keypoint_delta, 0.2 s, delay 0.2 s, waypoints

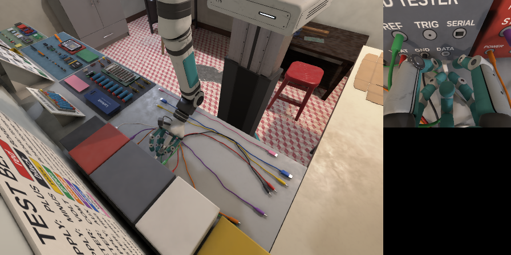R -146 623 351, -54 58 -61, -12 67 74, 23, tips 0 -29 146, 28 -9 147, 6 7 146, 12 -17 93, -8 -3 146. Base. Camera 669, -2 80 60, 100 3 0

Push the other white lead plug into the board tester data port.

R491500508512500494521500481t500500500i500500500m498499498r500500500l502501498 B500499500
